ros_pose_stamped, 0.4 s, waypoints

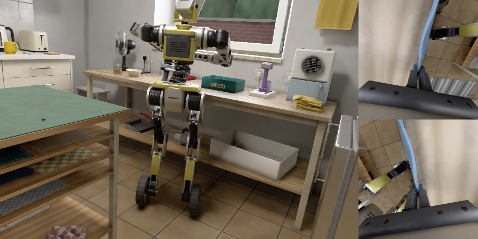R 326 32 827, -14 6 -99, 91 -38 -15, 7. L 383 171 826, -14 6 -99, -91 38 15, 7. Base. Camera -1634 -275 1121, 95 15 -28, 18 -98 8
right_pose: {position: {x: 0.3264, y: 0.0317, z: 0.8267}, orientation: {x: -0.828, y: -0.555, z: 0.043, w: 0.064}}
right_gripper: {position: 0.0067}
left_pose: {position: {x: 0.3827, y: 0.1710, z: 0.8260}, orientation: {x: 0.555, y: -0.828, z: -0.063, w: 0.044}}
left_gripper: {position: 0.0065}
base: {forward: 0.0000, left: 0.0000, turn_left: 0.000}

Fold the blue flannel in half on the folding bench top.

right_pose: {position: {x: 0.3569, y: 0.0193, z: 0.8189}, orientation: {x: -0.826, y: -0.553, z: 0.060, w: 0.087}}
right_gripper: {position: 0.0074}
left_pose: {position: {x: 0.4121, y: 0.1586, z: 0.8182}, orientation: {x: 0.554, y: -0.826, z: -0.090, w: 0.058}}
left_gripper: {position: 0.0071}
base: {forward: -0.0002, left: 0.0000, turn_left: 0.000}
